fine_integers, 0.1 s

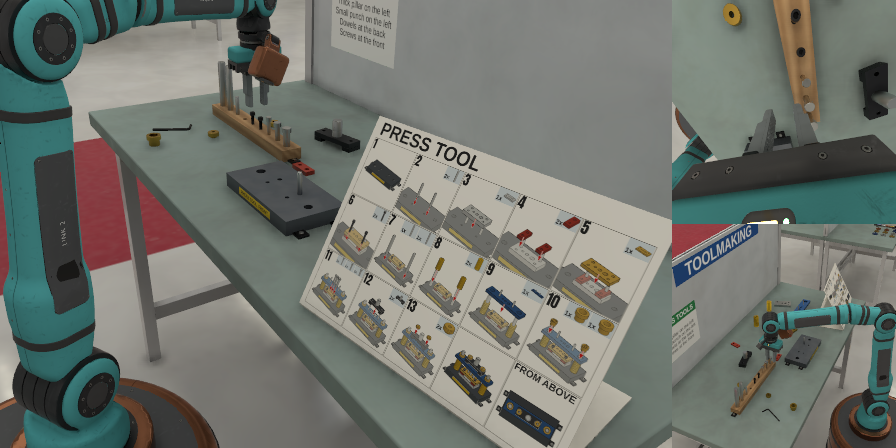R 667 53 995, -1 -1 -100, 92 -40 0, 26. Base. Camera -380 -830 1418, 74 47 -48, 55 -84 3
66680,5259,99455,26243,17233,-153,2600,0,0,0

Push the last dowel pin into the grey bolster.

71781,12515,99099,26282,17266,-20,2600,0,1,0
